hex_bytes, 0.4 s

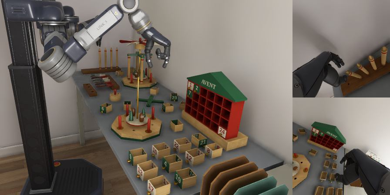R 49 195 834, 0 100 0, 99 0 17, 22, tips 15 21 124, 15 73 126, 7 43 74, -10 40 66, -21 39 59. L -405 323 2052, 0 100 -1, 40 -1 -91, 33, tips 15 -23 124, 24 -71 126, 6 -71 125, -10 -40 66, -21 -39 60. Base. Camera 568, 1 37 93, 100 -4 0

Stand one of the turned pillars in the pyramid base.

800800800800800800C3F8008008008008008008008008008008008008008008007FB7F68158017F87EDA95800800800800800800800800800800800800800800800800800800
